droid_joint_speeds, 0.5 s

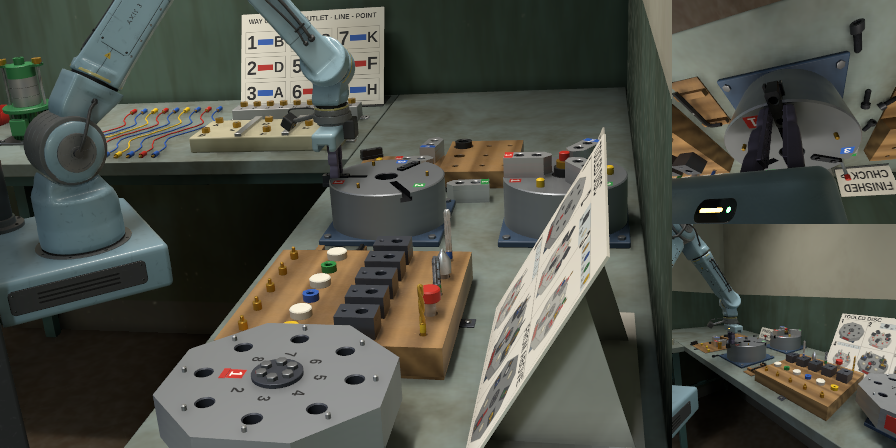R joints -8 35 -26 112 13 44 -5, 521 -86 105, 0 1 -100, 63 77 0, 13. Torso joints 514. Base. Camera -166 -1643 622, 37 86 -35, 90 -43 -9

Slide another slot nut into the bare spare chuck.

[0.03, 0.04, 0.00, -0.08, -0.02, 0.05, -0.02, 1.00, 0.000, 0.000, 0.000, 0.000]
